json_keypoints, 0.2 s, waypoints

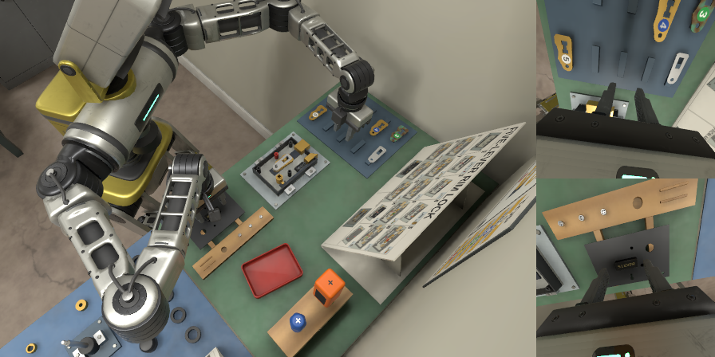R 249 -106 51, 0 0 -100, -49 -87 0, 61. L 517 207 67, -2 0 -100, 85 -53 -2, 34. Base. Camera 551 -396 896, -20 43 -88, 95 31 -6
{"right": {"points": [248.5, -106.2, 171.3, 269.0, -70.9, 51.4, 229.1, -141.3, 51.2]}, "left": {"points": [519.9, 207.2, 186.8, 540.4, 192.8, 66.4, 494.5, 221.3, 67.3]}, "base": [0.0, 0.0, 0.000]}

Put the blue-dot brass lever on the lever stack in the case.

{"right": {"points": [249.8, -106.2, 171.5, 269.6, -70.7, 51.6, 229.7, -141.1, 51.4]}, "left": {"points": [594.8, 268.3, 173.3, 618.8, 252.3, 53.3, 570.0, 283.8, 53.3]}}
